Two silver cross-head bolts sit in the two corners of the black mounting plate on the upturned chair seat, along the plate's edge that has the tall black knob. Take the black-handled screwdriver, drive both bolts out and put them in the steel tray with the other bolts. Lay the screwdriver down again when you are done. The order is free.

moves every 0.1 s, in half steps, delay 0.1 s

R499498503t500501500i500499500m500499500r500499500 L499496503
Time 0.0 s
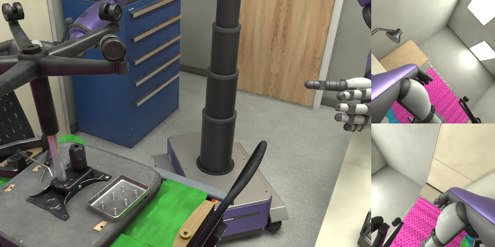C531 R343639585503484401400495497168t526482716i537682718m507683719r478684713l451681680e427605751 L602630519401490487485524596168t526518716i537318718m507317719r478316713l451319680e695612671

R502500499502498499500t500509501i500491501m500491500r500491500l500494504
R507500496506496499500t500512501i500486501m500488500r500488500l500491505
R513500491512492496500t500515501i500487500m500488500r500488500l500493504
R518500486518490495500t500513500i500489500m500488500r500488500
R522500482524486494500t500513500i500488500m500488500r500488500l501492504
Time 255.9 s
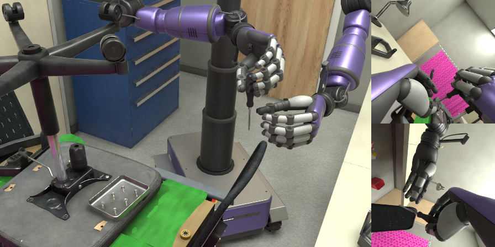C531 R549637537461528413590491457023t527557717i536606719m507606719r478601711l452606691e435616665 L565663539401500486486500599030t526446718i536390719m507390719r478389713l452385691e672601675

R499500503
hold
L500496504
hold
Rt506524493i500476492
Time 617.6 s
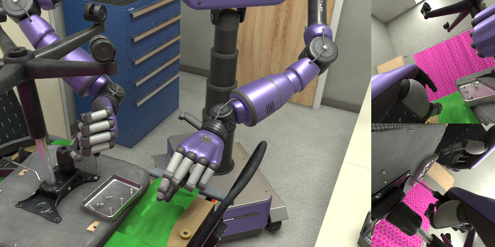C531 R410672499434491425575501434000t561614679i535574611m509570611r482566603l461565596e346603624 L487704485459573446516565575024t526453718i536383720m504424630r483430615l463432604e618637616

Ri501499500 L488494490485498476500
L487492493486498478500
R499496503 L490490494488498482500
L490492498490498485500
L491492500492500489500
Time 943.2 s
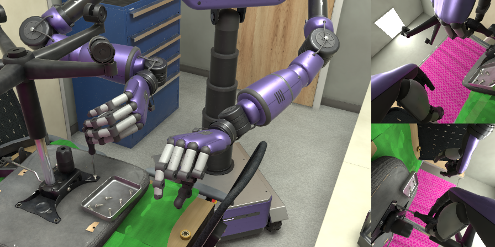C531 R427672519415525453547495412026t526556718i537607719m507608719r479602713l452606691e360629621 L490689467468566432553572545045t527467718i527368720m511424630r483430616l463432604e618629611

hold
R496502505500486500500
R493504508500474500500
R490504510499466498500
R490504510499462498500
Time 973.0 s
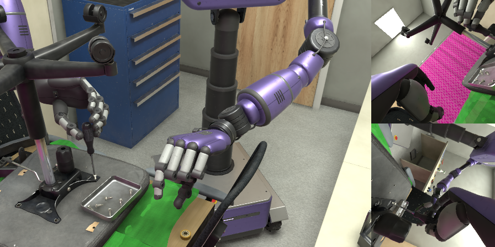C531 R423670519544526414589495544026t527555718i537607719m507608719r479602713l452606691e349536609 L490689467468566432553572545045t527467718i527369720m511424630r483430616l463432604e618629611

R515494510499546498500
R516496514499552498500
R518496513499550498500
R517496511499548498500
R518498508499548498500
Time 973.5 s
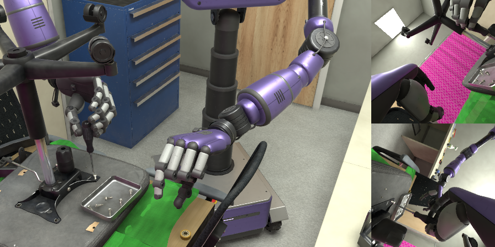C531 R424669519502526403600495501026t527555718i537607719m507607718r479602713l452606691e346538615 L490689467468566432553572545045t527467718i527369720m511424630r483430616l463432604e618629611

R519498506499546498500
R520496503499546498500
R517496502499542498500
R515498503499538498500
R512496501498534496500
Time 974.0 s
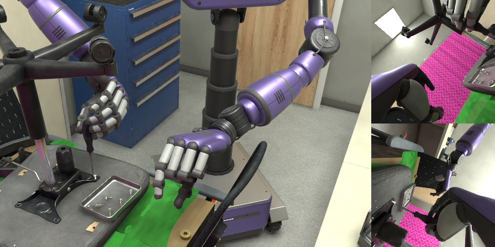C531 R425669520459526413590496456026t527555718i537607719m507607718r479602713l452606691e342563620 L490689467468566432553572545045t527467718i527369720m511424630r483430616l463432604e618629611

R511496499496532497500
R512498496497532499500
R512498496497534499500
R511496494497534499500
R509496495497534499500
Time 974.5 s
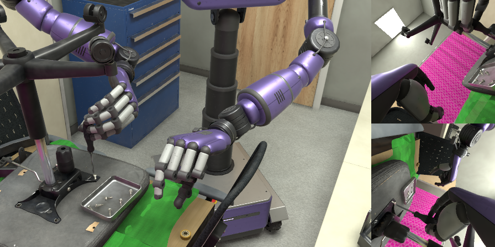C531 R426669520432527432570496429026t527555718i537607719m507607718r479602713l452606691e346599622 L490689467468566432553572545045t527467718i527369720m511424630r483430616l463432604e618629611

R509498495496534500500
R509502495496534500500
R507502496496526502500
R504502500498514501500
R499502503t502527492
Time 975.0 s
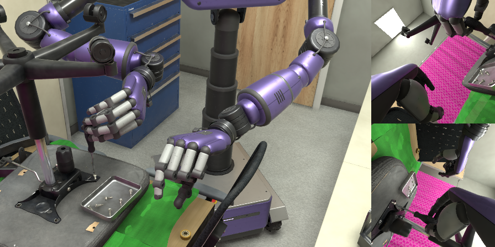C531 R427670520415526454547496412026t527555718i537607719m507607718r479602713l452606691e360628621 L490689467468566432553572545045t527467718i527369720m511424630r483430616l463432604e618629611

hold
hold
hold
hold
R503498501
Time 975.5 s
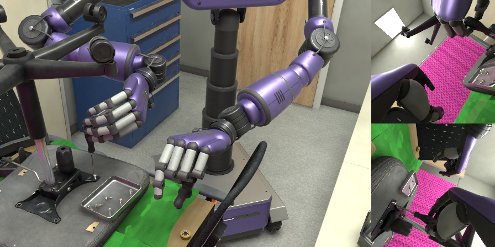C531 R427670520415526454547495412026t526555718i537607719m507608718r479602713l452606691e359628621 L490689467468566432553572545045t527467718i527368720m511424630r483430616l463432604e618629611

R504500500
hold
hold
hold
R498502501
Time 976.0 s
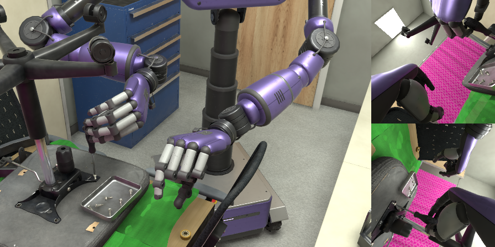C531 R427670519415526454547495412026t526555718i537607719m507608718r479602713l452606691e360629621 L490689467468566432553572545045t527467718i527369720m511424630r483430616l463432604e618629611

R498504501
R499504503
hold
hold
hold
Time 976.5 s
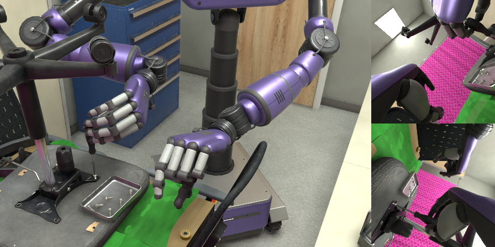C531 R427671519415526454547495412026t526555718i537607719m507608718r479602713l452606691e360629621 L490689467468566432553572545045t527467718i527369720m511424630r483430616l463432604e618629611

hold
R496500505500486500500
R493502508500474500500
R489502513500466500500
R489502513500462500500
R487502509500462500500
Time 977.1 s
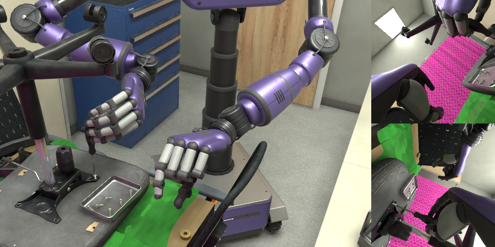C531 R427671520426525438563495422026t526555718i537607719m507608719r479602713l452606691e348607623 L490689468468566432553572545045t527467718i527368720m511424630r483430616l463432604e618629611

R487502509502464499500
R487502509502464499500
R484502508502464499500
R483502507503462501500
R482500505503460501500
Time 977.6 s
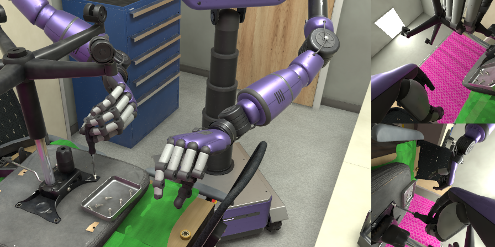C531 R427671520453525416586494450026t525555718i537607719m507608719r479602713l452606691e341568620 L490689467468566432553572545045t527467718i527369720m511424630r483430616l463432604e618629611

R480502506501458502500e513396473
R480502504501454502500
R479502502501452502500
R478500498502452504500
R480502497502452504500
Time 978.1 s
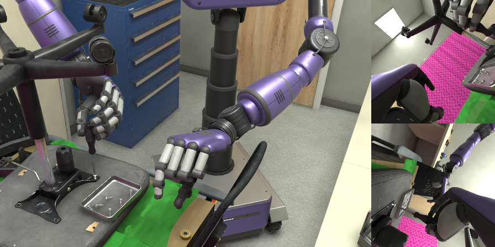C531 R425671520495525403600493493026t525555718i537607719m507608719r479602713l452606691e347541613 L490689467468566432553572545045t527467718i527369720m511424630r483430616l463432604e618629611

R479502495501454502500t505527492
R481502494501456502500
R483502493499458503500
R486502494499462503500
R488500495501472502500
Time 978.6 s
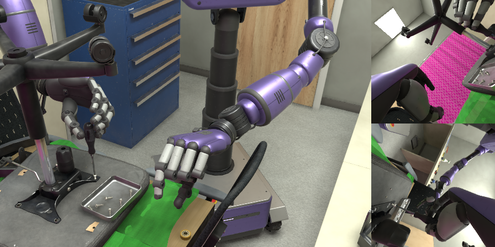C531 R424671520538525411592494538026t526555718i537607719m507608719r479602713l452606691e349539609 L490689467468566432553572545045t527467718i527369720m511424630r483430616l463432604e618629611

R494492497501488502500
R500486500
R506484503499512503500
R508486507499524503500
R512492510500540500500e497492511
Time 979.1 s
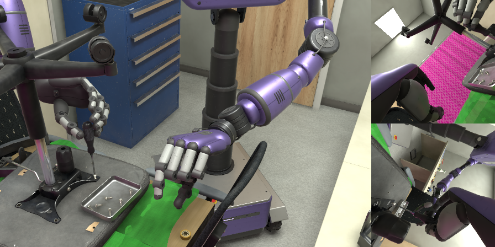C531 R424669519542526413590495542026t526555718i537607719m507608718r479602713l452606691e350535609 L490689467468566432553572545045t527467718i527369720m511424630r483430616l463432604e618629611

R516496512499550498500
R516498514499552498500
R517498511499550498500
R518498508499548498500
R520498508499546498500
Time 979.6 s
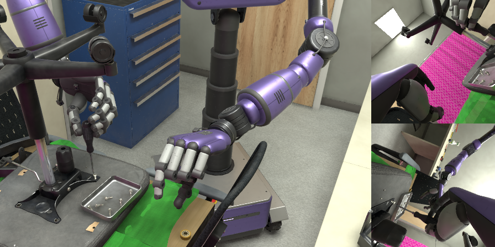C531 R424669519497526403600495496026t526555718i537607719m507608718r479602713l452606691e346539615 L490689467468566432553572545045t527467718i527368720m511424630r483430616l463432604e618629611

R519496506499546498500
R520496503501546497500
R517498502501538497500
R513498500499532498500
R509498500496530497500
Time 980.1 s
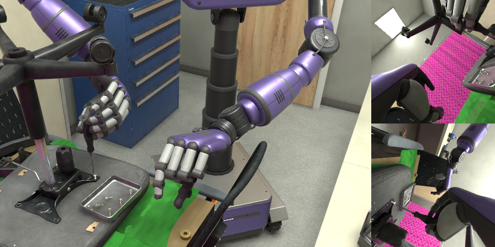C531 R425669520456527414588496453026t527555718i537607719m507608718r479602713l452606691e342566620 L490689467468566432553572545045t527467718i527369720m511424630r483430616l463432604e618629611

R511496499496530497500e504646525
R510496497497530499500
R508498498497530499500
R509496495495530498500
R507498496497530499500
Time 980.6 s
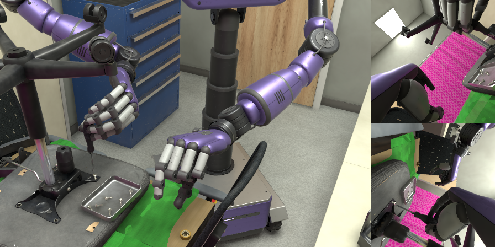C531 R426669520432527432570496429026t527555718i537607719m507607718r479602713l452606691e346602626 L490689467468566432553572545045t527467718i527369720m511424630r483430616l463432604e618629611

R509498495497532499500
R508500494497532499500
R507502496498528501500
R504502500498514501500
R501502502
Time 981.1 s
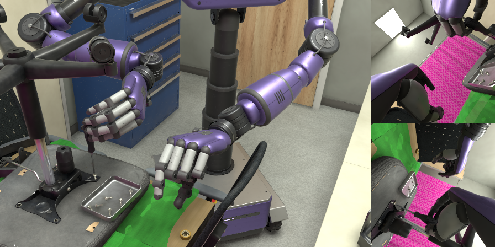C531 R427670519415527454547496412026t527555718i537607719m507607718r479602713l452606691e361632626 L490689467468566432553572545045t527467718i527368720m511424630r483430616l463432604e618629611

hold
hold
R499500503
hold
R499498503
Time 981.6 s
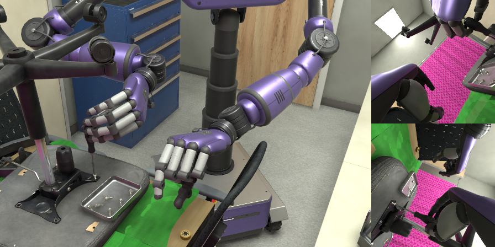C531 R427670519416526453547495412026t527555718i537607719m507607718r479602713l452606691e360632626 L490689467468566432553572545045t527467718i527369720m511424630r483430616l463432604e618629611

hold
hold
R500500504
R500502504
R499506503t502528492i499481494
hold
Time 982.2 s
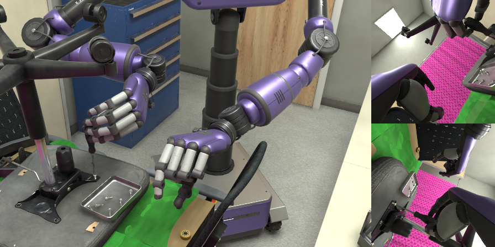C531 R427671519416526453547495412026t526555718i537607719m507608718r479602713l452606691e360632626 L490689467468566432553572545045t527467718i527369720m511424630r483430616l463432604e618629611

R499502503
hold
hold
R496502505500488500500
R493504508500476500500
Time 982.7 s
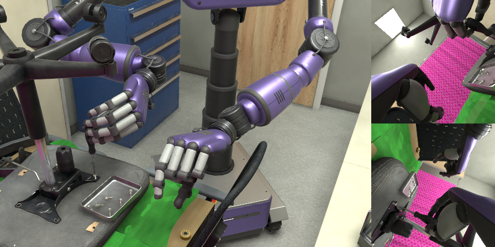C531 R427671519417526451550495414026t526555718i537607719m507608718r479602713l452606691e359630627 L490689467468566432553572545045t527467718i527369720m511424630r483430616l463432604e618629611

R490502512500468500500
R489502513500466500500
R487502509500464500500
R487502509500466500500
R486502508503468501500
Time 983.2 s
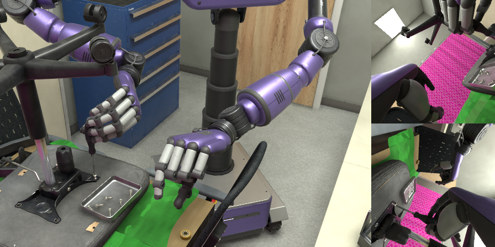C531 R427671520437525426575494434026t525555718i537606719m507608719r479602713l452606691e343594626 L490689467468566432553572545045t527467718i527368720m511424630r483430616l463432604e618629611

R486502508503468501500
R485502506503468501500
R485502506503466501500
R482502505501464502500t505528491m501492497
R480502504501458502500e514408479
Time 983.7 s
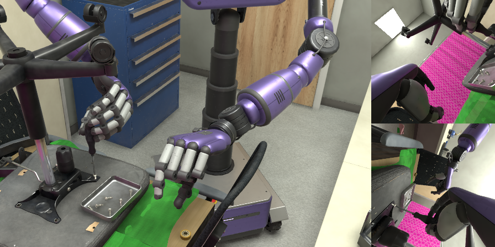C531 R426671520466525409593493464026t525555718i538606719m507608719r479602713l452606691e343558617 L490689467468566432553572545045t527467718i527369720m511424630r483430616l463432604e618629611

R478502501502454504500e515418485
R477502499502454504500
R477502499502454504500
R478502496501454502500
R478502493501454502500
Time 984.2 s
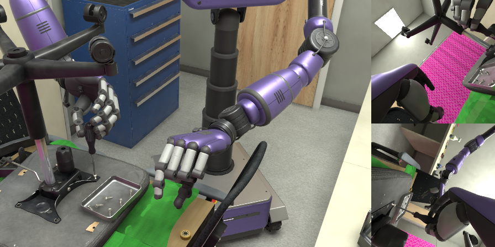C531 R425671520512525404599494510026t526556718i538607719m507608719r479602713l452606691e348538612 L490689467468566432553572545045t527467718i527368720m511424630r483430616l463432604e618629611

R480502492501456502500
R485502492500460504500e506518481
R487502493500466504500 Le486494496
R491500496499476503500
R495492498
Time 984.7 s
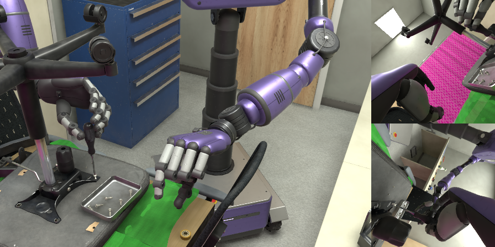C531 R424671520547526415588494547026t526556718i538607719m507608719r479602713l452606691e350539607 L491689467468566432552572545045t527467718i527368720m511424630r483430616l463432604e618629611

R501486502501506502500
R506484503501516502500
R510486506498528501500
R514492509498542501500
R516496512500550500500
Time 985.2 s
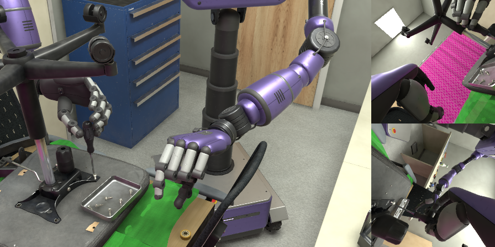C531 R424669519529526408596495528026t527556718i538607719m507608719r479602713l452606691e350533610 L490689467468566432553572545045t527467718i527369720m511424630r483430616l463432604e618628610

R518498513499552498500
R517498511499550498500
R518498508499548498500
R519496506499546498500
R521496505499546498500
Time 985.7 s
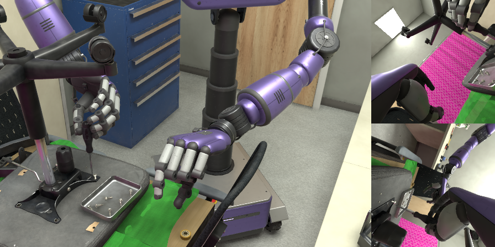C531 R424669519480526406598496478026t527556718i538607719m507608719r479602713l452606691e345544616 L490689467468566432553572545045t527467718i527369720m511424630r483430616l463432604e618628610

R520496503498542496500
R515498503498536496500
R512496501498530496500
R511496499499528498500
R510496497497528499500e504644529
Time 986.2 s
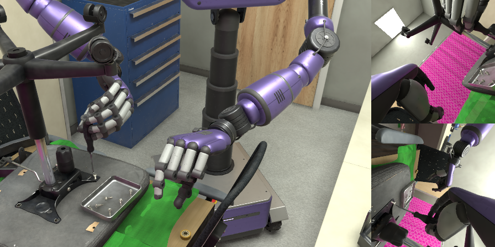C531 R426669520447527419583496445026t527556718i538607719m507608719r479602713l452606691e341573621 L490689467468566432553572545045t527467718i527369720m511424630r483430616l463432604e618628610

R507496496497530499500
R504500498497532499500
R507496496497530499500
R509496495496528500500
R509498495496530500500
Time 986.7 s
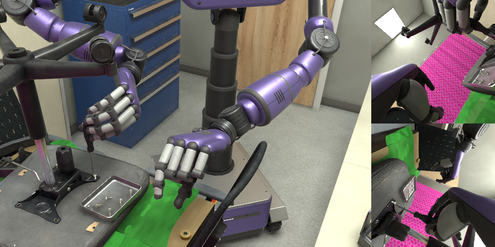C531 R426669520426527438563496423026t527556718i538607719m507608719r479602713l452606691e348611628 L490689467468566432553572545045t527467718i527369720m511424630r483430616l463432604e618629611

R507500496497532499500
R506500494497528499500
R505502497497516499500
hold
hold
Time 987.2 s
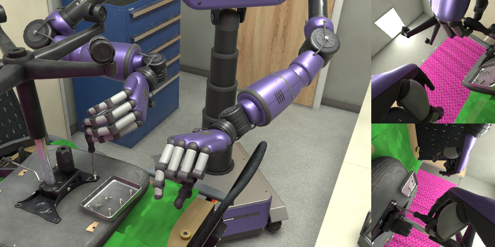C531 R427670519415527455546496411026t527556718i538607719m507608719r479602713l452606691e361635628 L490689467468566432553572545045t527467718i527369720m511424630r483430616l463432604e618629611

R499498503
hold
hold
R498500501
R498500501
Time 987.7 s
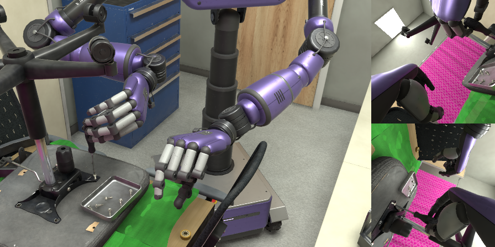C531 R427670519416527453547495412026t527556718i538607719m507608719r479602713l452606691e361634628 L490689467468566432553572545045t527467718i527369720m511424630r483430616l463432604e618629611

R498504501
R499506503
R499504503
hold
hold
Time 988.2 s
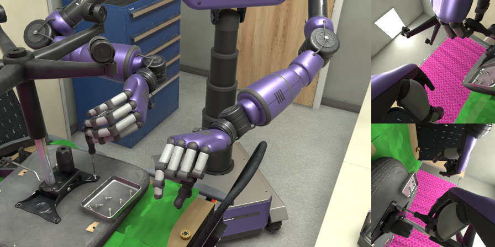C531 R427671519416527453547495412026t526556718i538607719m507608719r479602713l452606691e361634628 L490689467468566432553572545045t527467718i527369720m511424630r483430616l463432604e618629611

hold
Rt505527492i498480493
hold
R497502504500496500500
R495502507498484501500
R493504508498472501500e451420497
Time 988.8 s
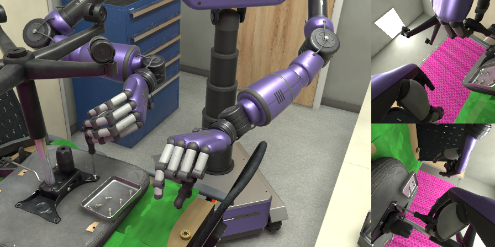C531 R427671519418526449551495414026t526556718i537607719m507608719r479602713l452606691e358630629 L491689467468566432553572545045t527467718i527369720m511424630r483430616l463432604e618629611

R490504510500468500500
R490502510502466499500
R490502510502466499500
R489502508500468500500
R486502508501470502500
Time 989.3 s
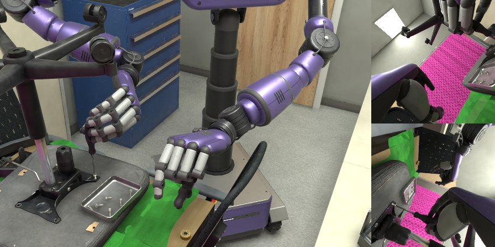C531 R427671519438526426575494435026t526556718i537607719m507608719r479602713l452606691e343593626 L490689467468566432553572545045t527467718i527369720m511424630r483430616l463432604e618629611

R486502508503468501500
R488502507503468501500
R487502505501468502500
R484502504501466502500e510412476
R481502503501458502500e510410485
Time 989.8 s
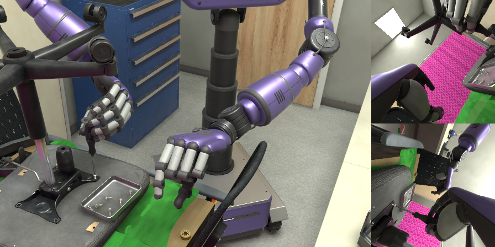C531 R426671520466526410593494463026t525556718i537607719m507608719r479602713l452606691e343558616 L490689467468566432553572545045t527467718i527369720m511424630r483430616l463432604e618629611

R479502502501454502500e515420485
R479502502501454502500
R479502500501454502500
R480502497501454502500
R479502495501454502500
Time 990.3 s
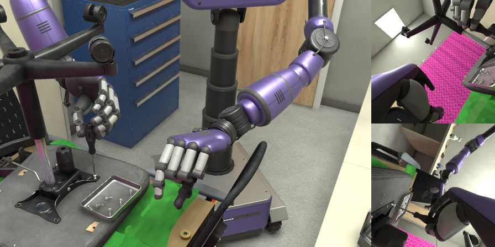C531 R425671520511526404599494510026t526556718i537607719m507608719r479602713l452606691e348538611 L491689467468566432553572545045t527467718i527369720m511424630r483430616l463432604e618629611

R481502494501454502500
R485502492501458502500
R487504493499466503500
R492500498499476503500
R496490500
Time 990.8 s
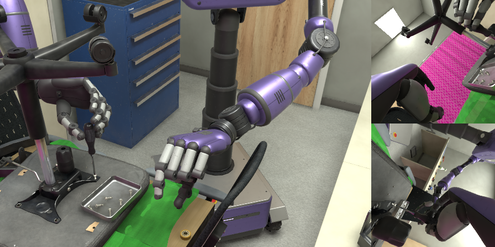C531 R424671520547526415588494547026t526556718i537607719m507608719r479602713l452606691e350539608 L490689467468566432553572545045t527467718i527369720m511424630r483430616l463432604e618629611

R501486502501506502500
R507484505500516500500
R510488506498528501500
R514492509498542501500
R516496512499550498500e486512521
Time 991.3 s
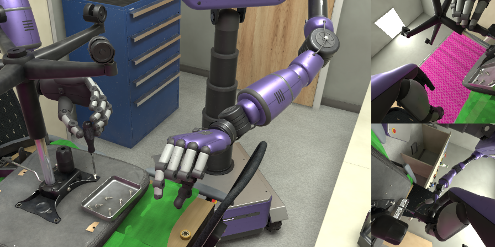C531 R424669519529527408596495529026t527555718i537607719m507608719r479602713l452606691e350533610 L490689467468566432553572545045t527467718i527369720m511424630r483430616l463432604e618629611

R516498514499552498500
R517498511499550498500
R518498508499548498500
R519496506501546497500
R520496503501546497500
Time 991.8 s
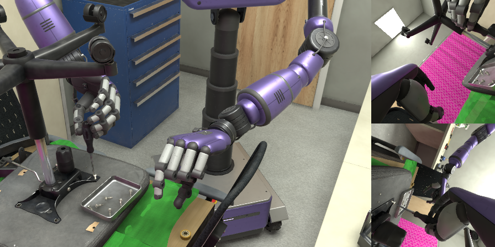C531 R425669519480526406598496478026t527555718i537607719m507607719r479602713l452606691e345544616 L490689467468566432553572545045t527467718i527369720m511424630r483430616l463432604e618629611

R518498504499544498500
R515498503499536498500
R512496501498532496500
R511494499496530497500
R511496499497530499500
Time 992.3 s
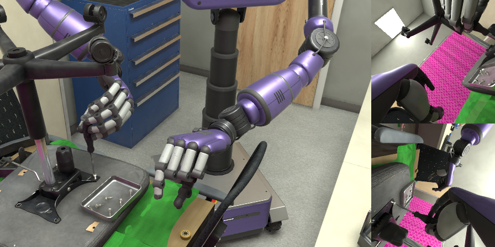C531 R426669520446527420582496443026t527555718i537607719m507607719r479602713l452606691e342574621 L490689467468566432553572545045t527467718i527369720m511424630r483430616l463432604e618629611

R510498497497530499500e520662525
R510498497497530499500e531666524
R508498498497530499500e544660515
R509496495496530500500e558654503
R508498494497532499500
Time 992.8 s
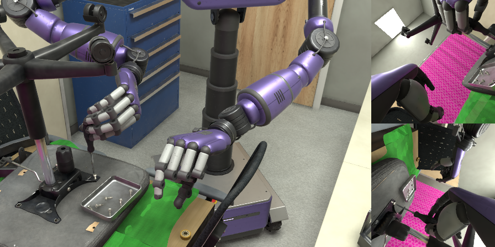C531 R426669519424527440561496421026t527555718i537607719m507607719r479602713l452606691e349612625 L490689467468566432553572545045t527467718i527368720m511424630r483430616l463432604e618629611

R508502494497532499500
R507502496498522501500
R504502500498508501500
R499500503
R497500504497498499500
